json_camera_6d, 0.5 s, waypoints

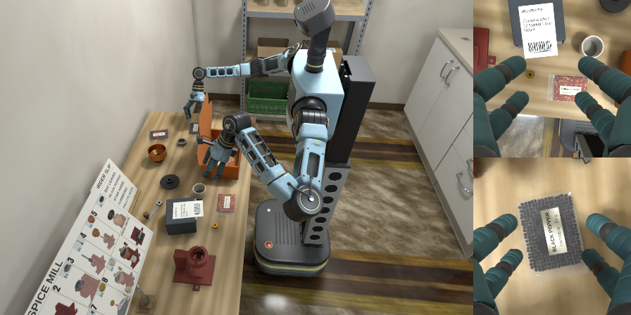R -212 -209 1622, -10 97 24, -98 -14 15, 58, tips 19 -37 131, 19 37 131, -19 37 131, -19 -37 131. L -93 39 1085, -43 64 64, 0 -70 71, 43, tips 19 30 131, 19 -30 131, -19 -31 131, -19 30 131. Base. Camera 1862, 0 -71 -70
{"right": {"position": [-0.212, -0.209, 1.622], "rotation": [-0.176, 0.219, -0.960, -0.979, -0.141, 0.148], "gripper": 0.058, "thumb": [0.019, -0.037, 0.131], "index": [0.019, 0.037, 0.131], "middle": [-0.019, 0.037, 0.131], "ring": [-0.019, -0.037, 0.131]}, "left": {"position": [-0.093, 0.039, 1.085], "rotation": [-0.905, -0.301, -0.300, -0.002, -0.704, 0.710], "gripper": 0.043, "thumb": [0.019, 0.030, 0.131], "index": [0.019, -0.030, 0.131], "middle": [-0.019, -0.031, 0.131], "ring": [-0.019, 0.030, 0.131]}, "base": [0.000, 0.000, 0.000]}

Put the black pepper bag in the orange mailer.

{"right": {"position": [-0.216, -0.163, 1.637], "rotation": [-0.177, 0.222, -0.959, -0.978, -0.146, 0.147], "gripper": 0.058, "thumb": [0.019, -0.037, 0.131], "index": [0.019, 0.037, 0.131], "middle": [-0.019, 0.038, 0.131], "ring": [-0.019, -0.037, 0.131]}, "left": {"position": [-0.093, 0.040, 1.085], "rotation": [-0.905, -0.301, -0.300, -0.001, -0.704, 0.710], "gripper": 0.044, "thumb": [0.019, 0.030, 0.131], "index": [0.019, -0.030, 0.131], "middle": [-0.019, -0.031, 0.131], "ring": [-0.019, 0.031, 0.131]}, "base": [0.000, 0.000, 0.000]}
